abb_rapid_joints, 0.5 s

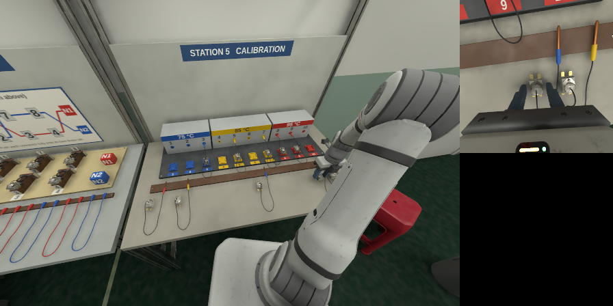R joints 30 28 113 0 39 -43, 478 -241 23, 0 0 -100, 22 -98 0, 40. Torso joints 405. Base. Head 5 46. Camera 3 157 637, 69 6 -72, 9 -100 0
MoveAbsJ [30.0,27.9,113.3,-0.1,38.6,-42.7], vmax, fine, tool0;
g_MoveTo 40.5;
Set_torso [405.1];
Set_base [0.0,0.0,0.0];
Set_head [5.1,46.3];

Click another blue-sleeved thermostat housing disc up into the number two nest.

g_MoveTo 13.5;
